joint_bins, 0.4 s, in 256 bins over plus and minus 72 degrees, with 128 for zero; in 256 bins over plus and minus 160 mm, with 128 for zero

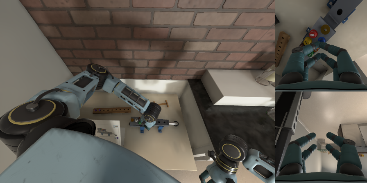R joints 58 66 -94 126 88 -100 136, 189 -268 1063, -61 -20 -76, 31 -95 0, 26, tips 18 -21 131, 19 21 131, -19 20 131, -19 -21 131. L joints 67 32 -109 112 -124 76 -22, 333 99 976, 4 9 -99, -36 -93 -10, 0, tips 18 1 126, 19 -7 128, -19 -5 129, -19 3 129. Torso joints 925. Base. Camera 113 37 1617, 52 31 -80, 50 -86 0

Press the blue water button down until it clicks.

128 128 128 129 128 128 128 59 128 128 128 128 128 128 128 128 128 128 128 128 129 128 128 129 129 130 128 0 128 128 128 128 129 128 128 129 128 128 127 128 128 128 128 128
